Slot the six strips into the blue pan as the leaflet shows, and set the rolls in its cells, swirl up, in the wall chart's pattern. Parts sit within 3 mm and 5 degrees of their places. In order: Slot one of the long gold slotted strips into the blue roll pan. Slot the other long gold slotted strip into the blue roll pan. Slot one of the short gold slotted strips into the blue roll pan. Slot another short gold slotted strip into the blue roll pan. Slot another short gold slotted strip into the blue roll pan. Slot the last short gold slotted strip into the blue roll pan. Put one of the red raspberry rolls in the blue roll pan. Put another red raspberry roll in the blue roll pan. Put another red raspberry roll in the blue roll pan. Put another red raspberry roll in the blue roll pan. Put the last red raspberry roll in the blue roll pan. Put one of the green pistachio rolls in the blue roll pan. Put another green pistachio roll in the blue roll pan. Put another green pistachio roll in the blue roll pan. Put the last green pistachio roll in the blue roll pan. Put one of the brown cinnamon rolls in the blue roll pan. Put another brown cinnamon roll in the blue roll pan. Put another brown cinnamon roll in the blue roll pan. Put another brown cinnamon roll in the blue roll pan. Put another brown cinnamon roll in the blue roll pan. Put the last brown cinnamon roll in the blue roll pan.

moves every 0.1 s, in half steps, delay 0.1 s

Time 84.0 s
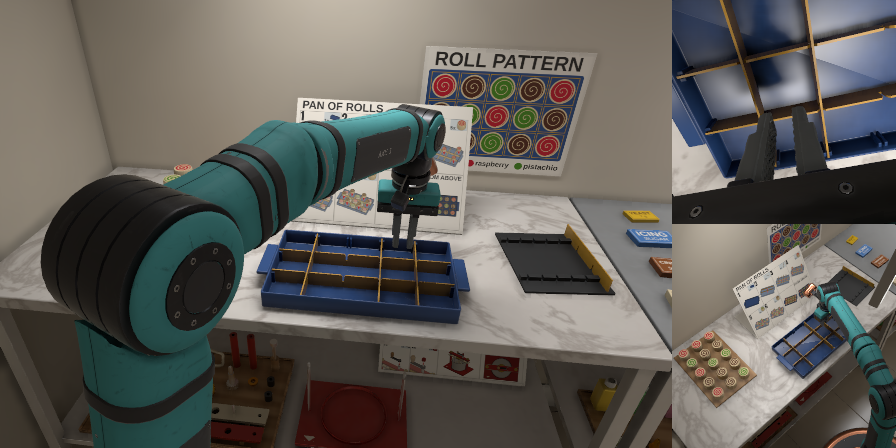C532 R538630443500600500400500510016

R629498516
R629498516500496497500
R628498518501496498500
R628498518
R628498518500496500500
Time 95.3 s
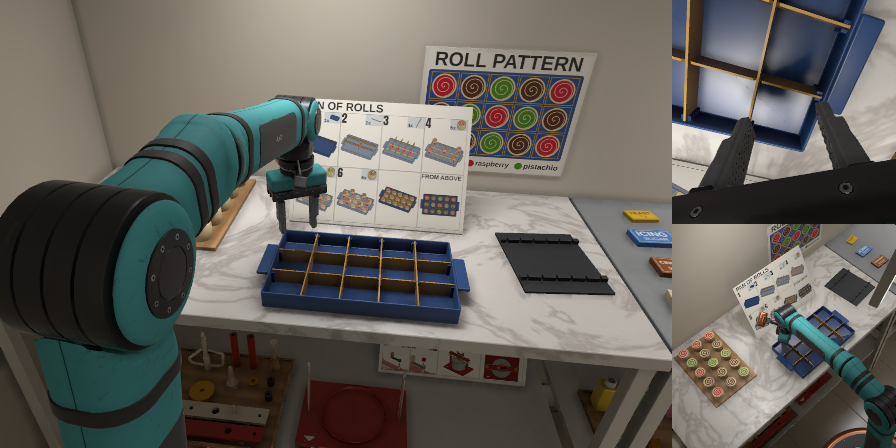C532 R481631458501600500409501458055

R427502544502458501500
R427500544500458503500
R427502544500456503500
R427502544500458500500
R427502544500458500500
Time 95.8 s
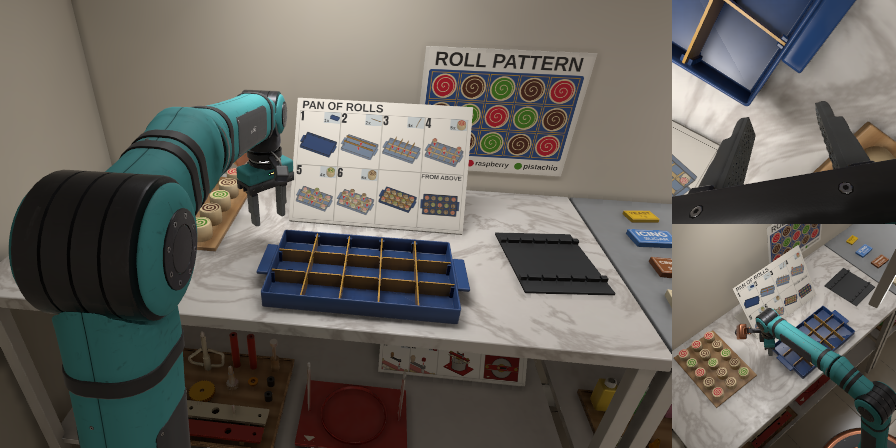C532 R464632469500600500429500430055

R427500544500458500500
R429500545500456503500
R427500544502458501500
R427500544502458501500
R427500544500458500500
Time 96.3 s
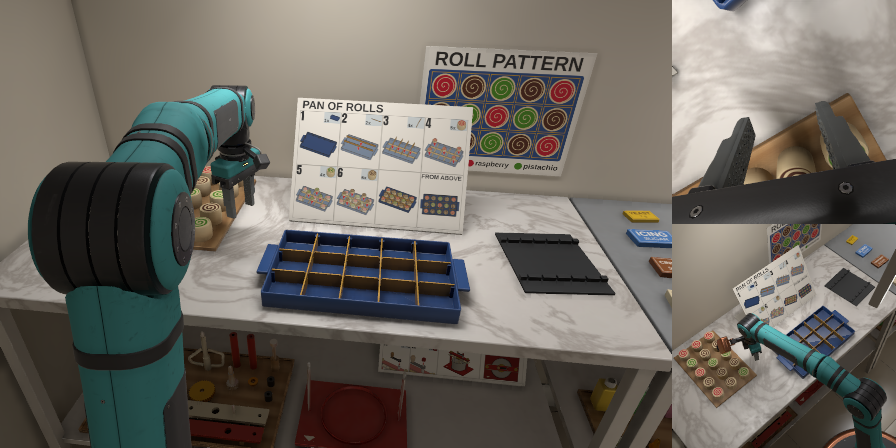C532 R448632479500600500456500410055

R427502544499458502500
R430502544500458500500
R430502544502458501500
R430500544502456501500
R429500545499458502500
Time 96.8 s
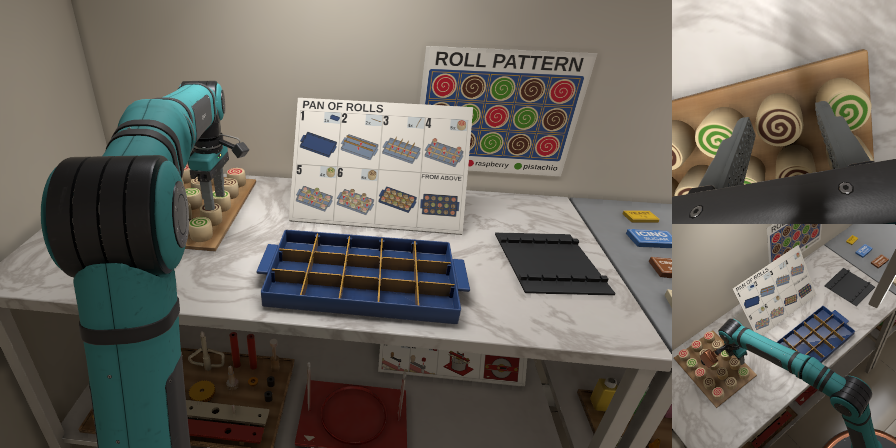C532 R431633489501600500489500401055

R427500544500458500500
R427500544500458500500
R429500542502458501500
R430502544499458502500
R430500544500458500500
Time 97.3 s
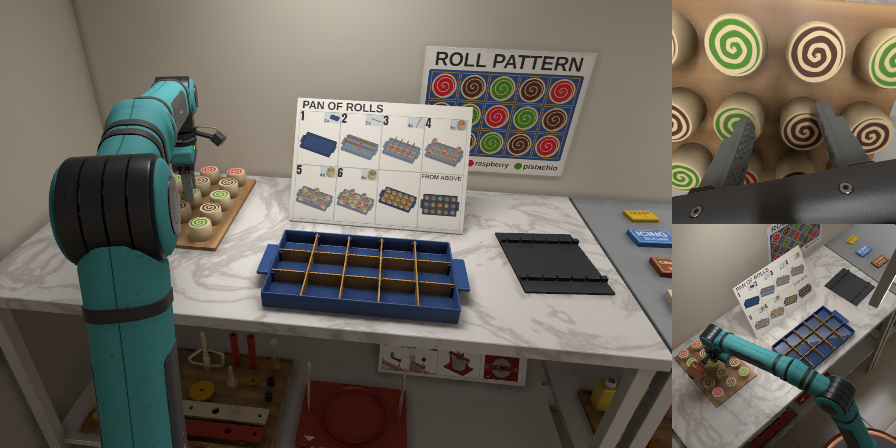C532 R414634499500600500523500403055

R430500544500456500500
R430500544502458501500
R432500542502458501500
R440500538500464500500
R452500530500470500500
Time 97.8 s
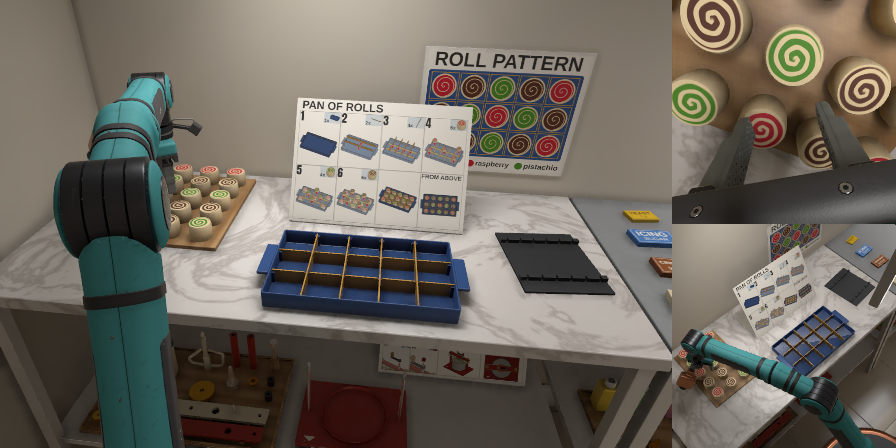C532 R398634509500600500554500416055

R473498517
hold
hold
hold
hold
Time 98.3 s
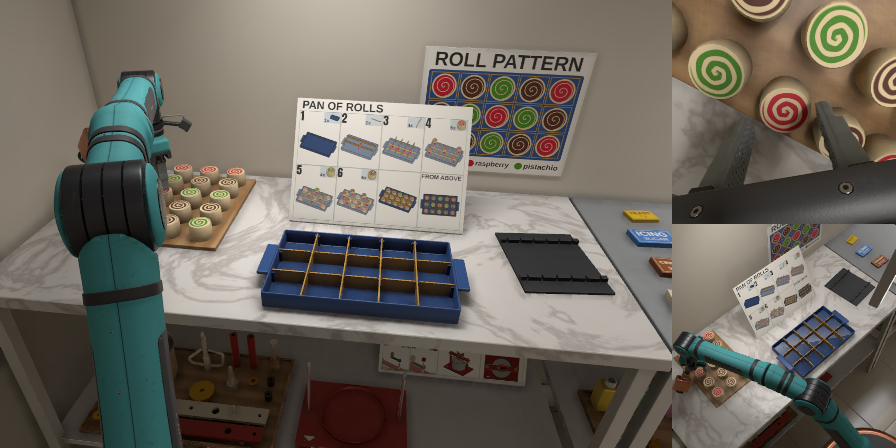C532 R393635512500600500562500422055

hold
hold
R504498498
R506498499
hold
R504496498
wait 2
R501500496
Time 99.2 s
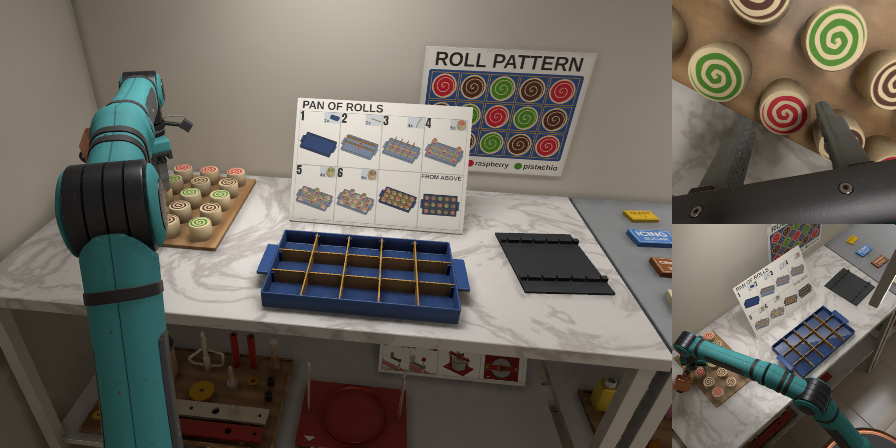C532 R393635512500600500562500422055

R499506494
R499520494
R501532496
R501540498
R501536498
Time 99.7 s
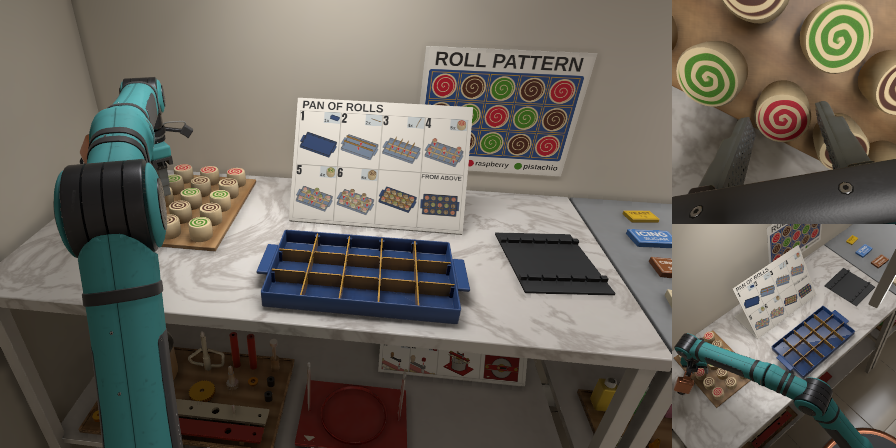C532 R393639512501600500562500422055

R501522498
hold
hold
hold
R501498498500498500497
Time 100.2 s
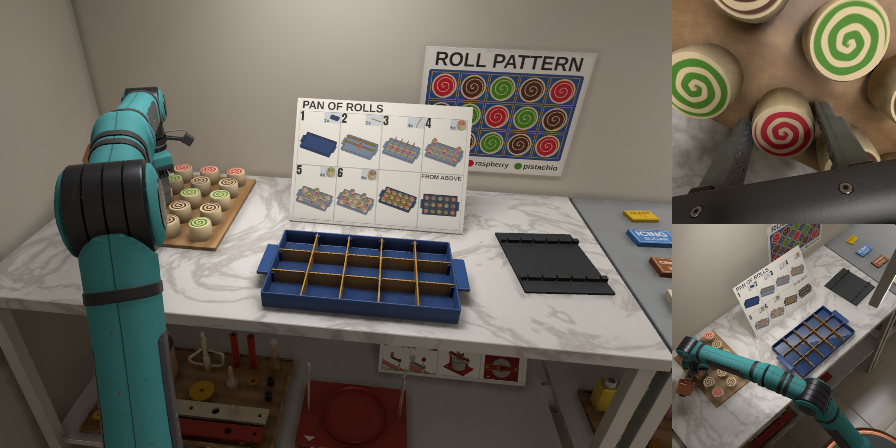C532 R393644512500600500562500422055

R501500498
R501500498500500500497
hold
R503498497500500500497
hold
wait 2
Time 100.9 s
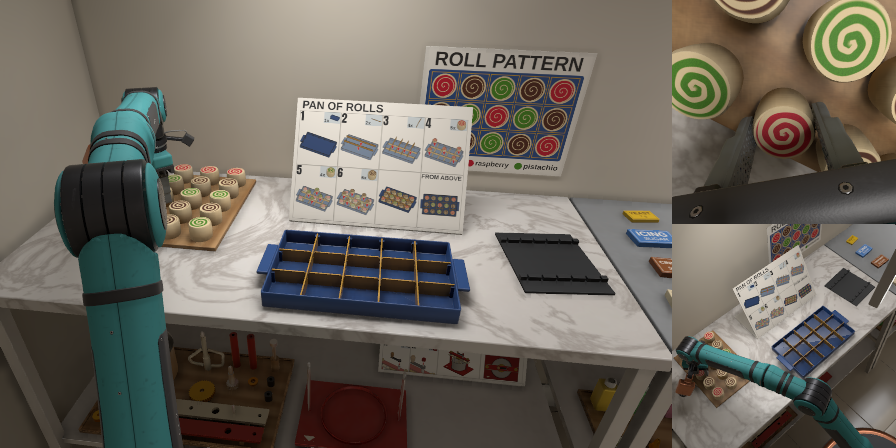C532 R393644512501600500563500422049

R501498498500500500497
R501492498
R501462498
R505430494
R523412475502500501497
R545420454
R570448428
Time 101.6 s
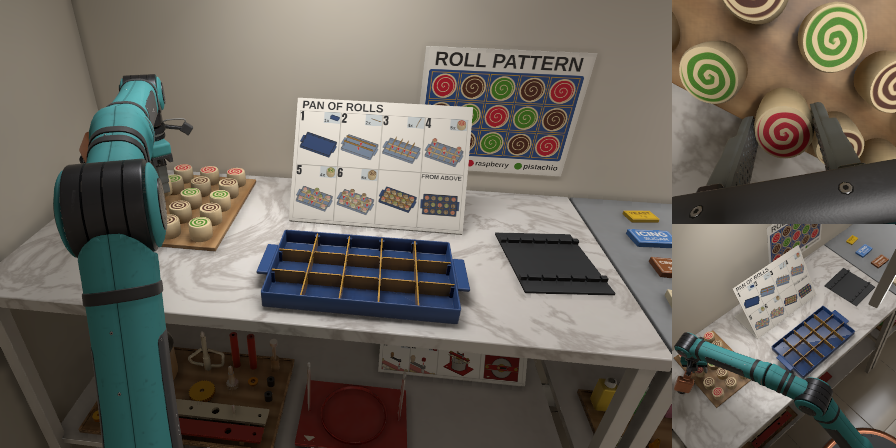C532 R394635511501600500563500422046

R584472414
R592492405500500500497
R593496403
R595498404
R593496403
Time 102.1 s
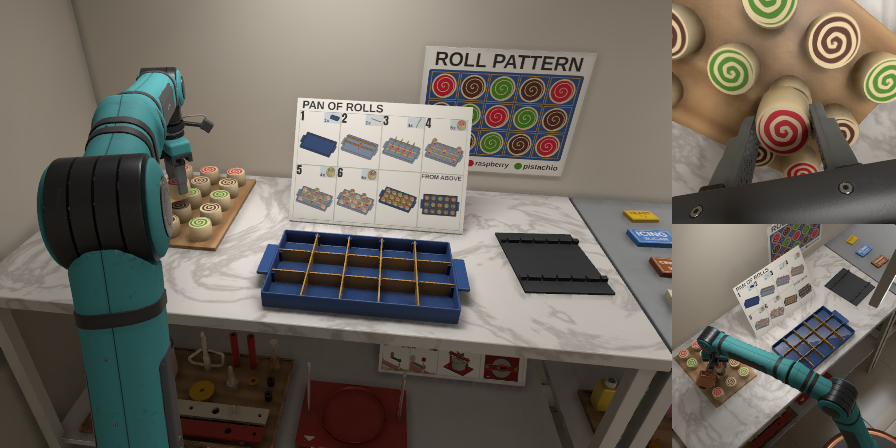C532 R412628493500600501563501422044

R595496404
R593496403
R593496403
R593496403
R593496403498500499497
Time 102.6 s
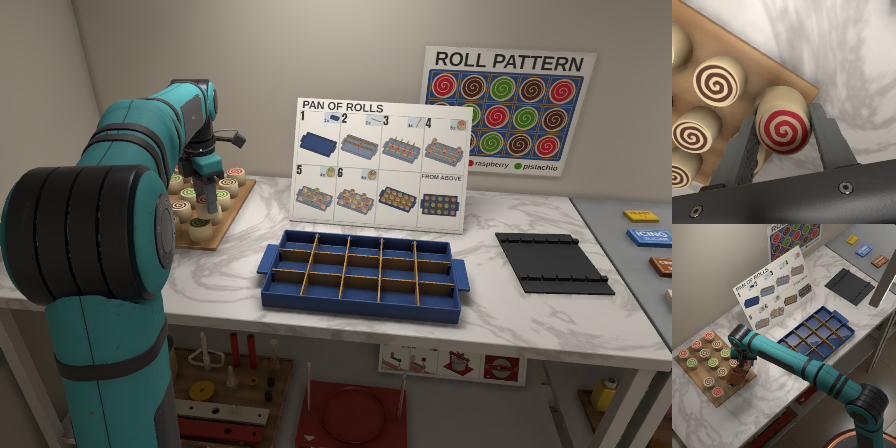C532 R434628472500600501563501422044

R593498403
R592498405
R593496406
R593496406
R593496403
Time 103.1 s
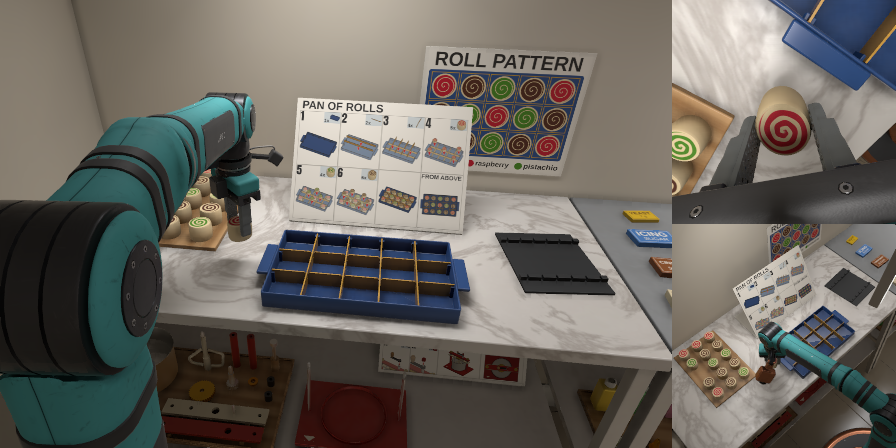C532 R456628450500600501563501422043

R593498403
R589502408498502499500
R570520428
R545534452
R521530478
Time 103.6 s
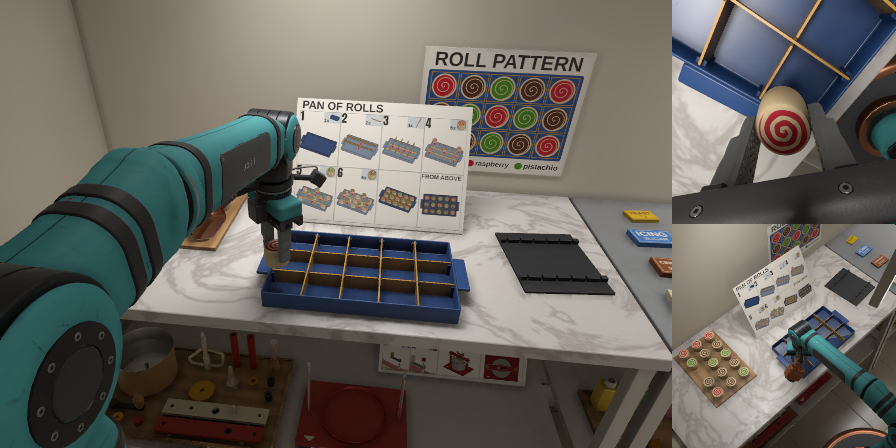C532 R476630430499600501563501422043

R509514492
hold
hold
hold
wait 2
R497498497
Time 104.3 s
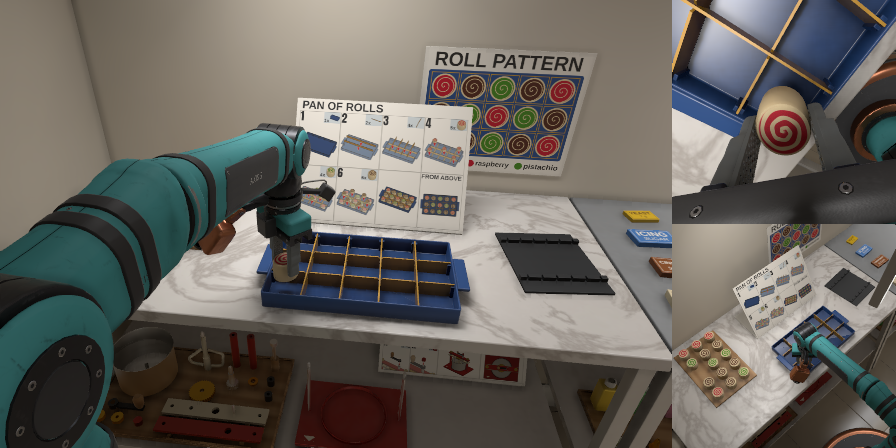C532 R479634428500600500562500422043

hold
R497498497
R498498499
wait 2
R500516497
R500536497
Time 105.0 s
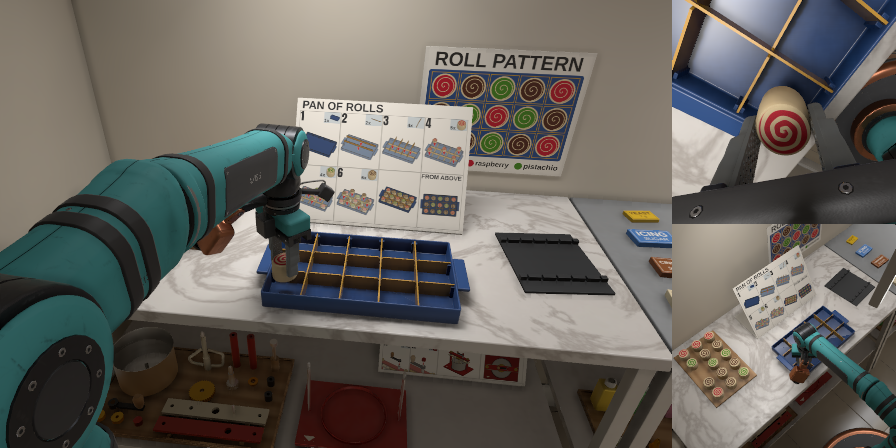C532 R479634428500600500562500422043

R500552497
R498550499
R498538499
R498524499
R500512497
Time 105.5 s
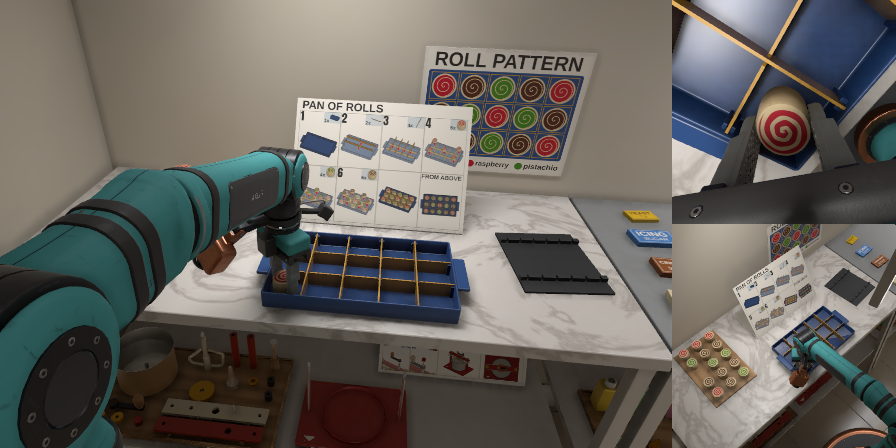C532 R478644427500600500562500422043

hold
hold
hold
R501498498500500500512
hold
hold
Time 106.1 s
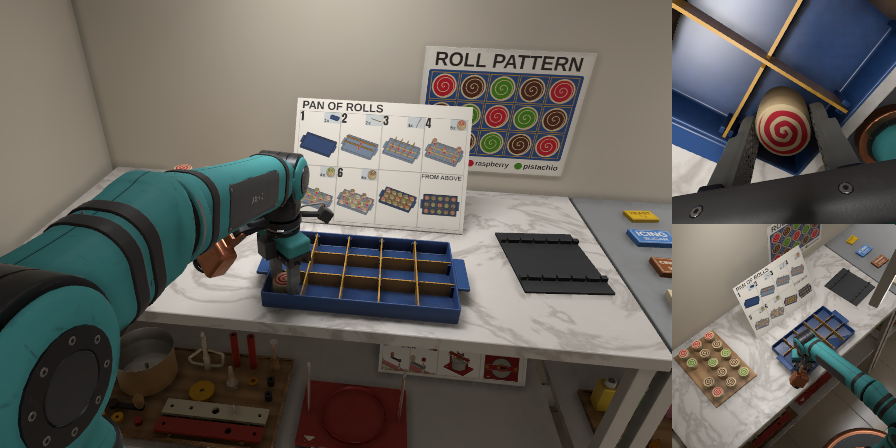C532 R479645427500600500563500422054

R498492499
R498468499
R494440501
R478422511
R457422524
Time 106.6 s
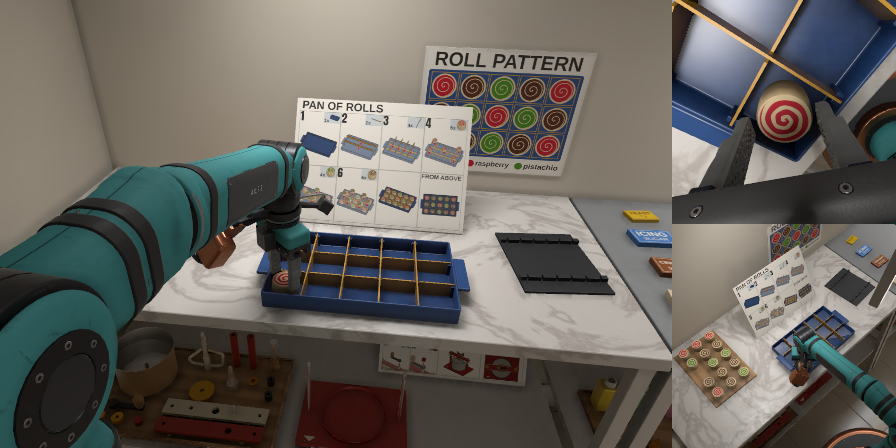C532 R478639428500600500562500422055

R429448542
R409478554
R396500560
R392504561
R393504560
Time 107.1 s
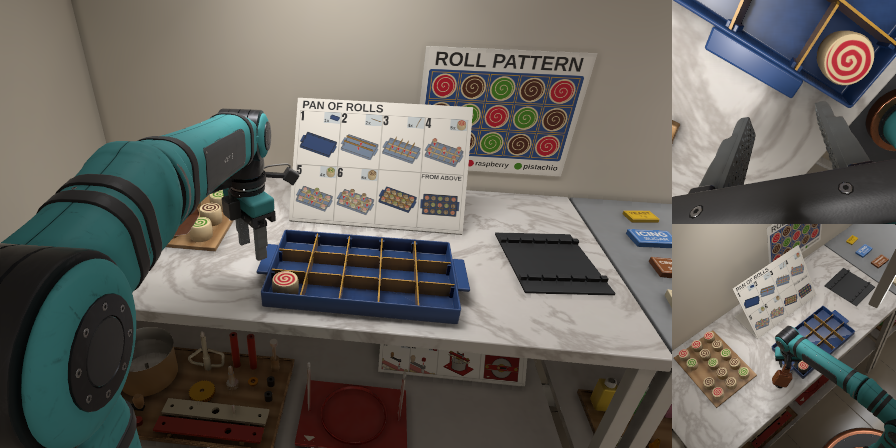C532 R460631438501600500562499422055

R394504563
R394506563
R394504563
R392504561
R392504561
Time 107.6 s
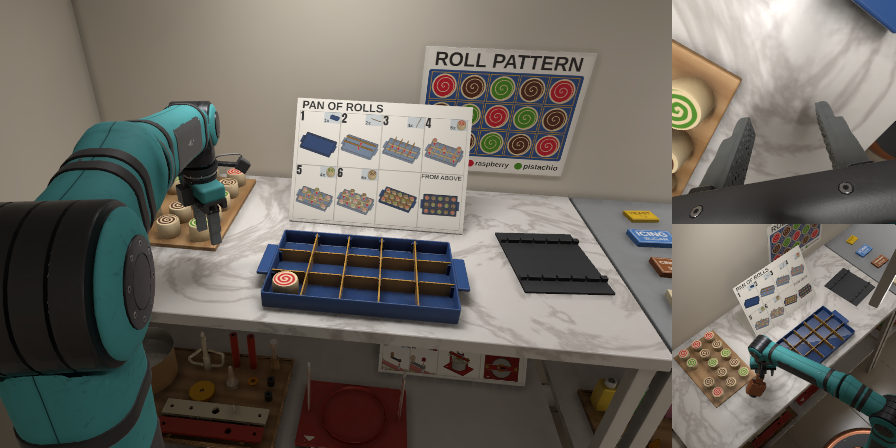C532 R436632452501600500562499422055

R394504563
R394506563
R395506561
R395504561
R397504562
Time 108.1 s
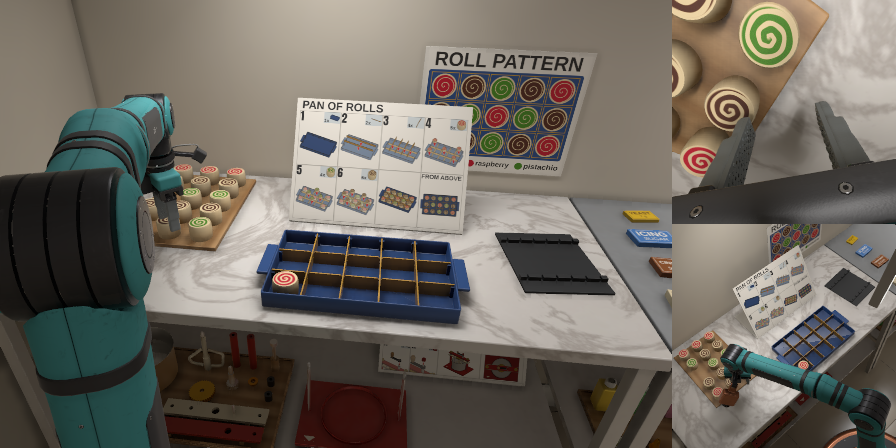C532 R411634466501600500562499422055

R398504561
R410504553
R430502541
R460498524
hold
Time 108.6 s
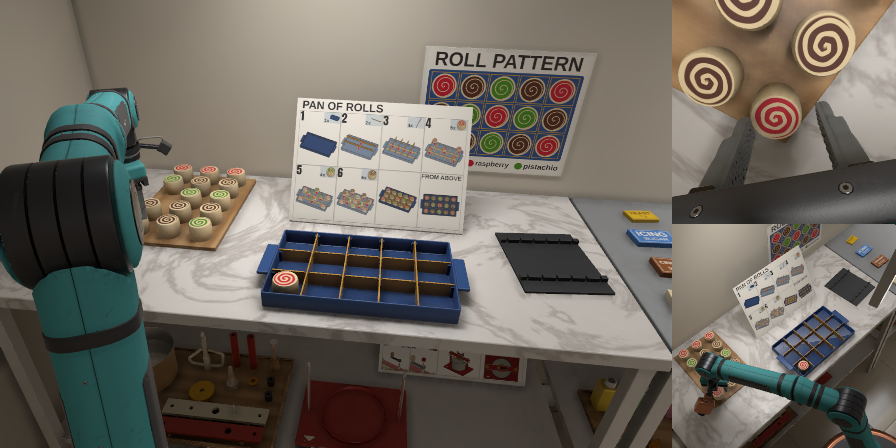C532 R390635478501600500562499422055

hold
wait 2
R501498498
hold
R504498498
hold
